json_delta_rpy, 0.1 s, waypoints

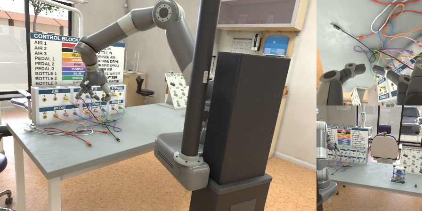R 559 293 1009, 26 -30 -92, 76 65 1, 17, tips 0 -21 158, 30 125 157, 0 19 160, -30 123 159. Base. Camera -573 540 1283, 87 -44 -24, -43 -90 10

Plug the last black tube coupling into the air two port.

{"arm": {"position": {"x": -75.2, "y": -35.4, "z": -6.1}, "rotation": {"roll": 0.6, "pitch": -1.4, "yaw": -40.9}, "thumb": {"thumb_x": 0.0, "thumb_y": 0.1, "thumb_z": -0.1}, "index": {"index_x": 0.0, "index_y": 0.8, "index_z": -0.8}, "middle": {"middle_x": 0.0, "middle_y": -0.1, "middle_z": 0.1}, "ring": {"ring_x": 0.0, "ring_y": 1.8, "ring_z": -1.6}}, "base": {"forward": -0.6, "left": 0.1, "turn_left": 0.0}}
